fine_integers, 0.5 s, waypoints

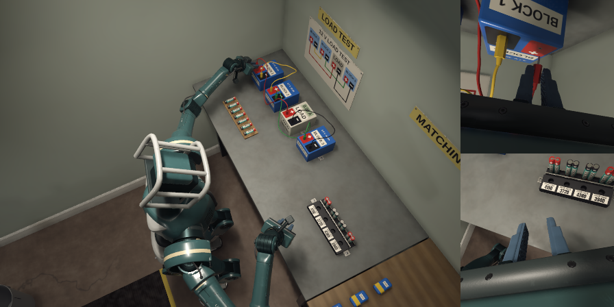R 417 -135 221, 47 47 -75, 71 -71 0, 30. L 475 789 131, 68 43 -59, -50 86 5, 13. Base. Camera 251 -504 1471, 0 50 -87, 98 -15 -9
41677,-13489,22142,-25043,-10345,-9491,2952,47507,78888,13052,-5533,21589,3478,1255,0,0,0

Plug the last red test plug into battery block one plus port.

41613,-13433,22233,-25043,-10345,-9492,2952,47476,78691,11652,-5459,21624,3441,0,10,10,2
